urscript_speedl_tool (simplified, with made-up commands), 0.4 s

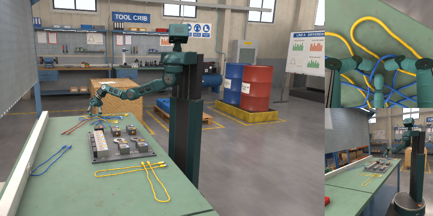R -517 555 1910, -5 100 2, 97 4 24, 24, tips 0 -21 137, 17 10 137, -18 10 137. Base. Camera 1414, 1 24 97, 100 -2 0

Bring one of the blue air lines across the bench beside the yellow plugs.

speedl(in_tool([0.000, 0.000, 0.000, 0.00, 0.00, 0.00]), a=5)
rq_move(232)
set_thumb([0.000, 0.012, 0.000])
set_index([-0.010, -0.009, 0.000])
set_middle([0.011, -0.008, 0.000])
set_base([0.000, 0.000, 0.000])
